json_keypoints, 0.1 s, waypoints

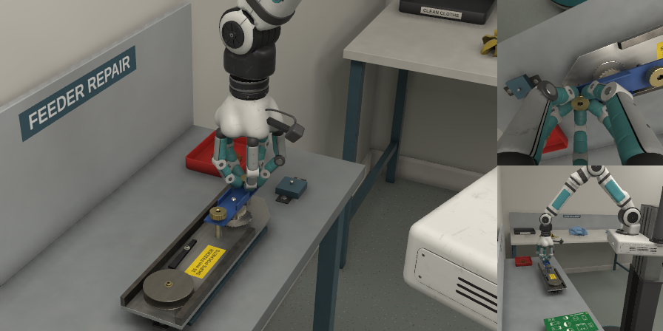R 567 39 87, 0 0 -100, 83 56 0, 19, tips 0 -17 146, 17 -6 147, 10 15 146, -10 15 146, -17 -5 147. Base. Camera -178 808 725, 60 -62 -50, -71 -70 2
{"arm": {"points": [567.2, 39.3, 206.8, 550.5, 27.8, 86.9, 583.1, 50.0, 86.7], "thumb": [0.0, -17.5, 146.4], "index": [16.7, -5.7, 146.6], "middle": [10.3, 14.5, 146.0], "ring": [-10.1, 14.7, 146.0], "little": [-17.1, -5.3, 146.6]}, "base": [0.0, 0.0, 0.000]}

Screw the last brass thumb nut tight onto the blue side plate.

{"arm": {"points": [566.3, 38.7, 207.2, 553.9, 39.6, 87.2, 578.9, 38.6, 87.2], "thumb": [0.0, -8.9, 141.7], "index": [4.6, -0.1, 139.6], "middle": [3.3, 4.9, 139.5], "ring": [-3.5, 4.5, 139.3], "little": [-4.5, -2.2, 139.8]}, "base": [-0.4, 0.3, 0.000]}
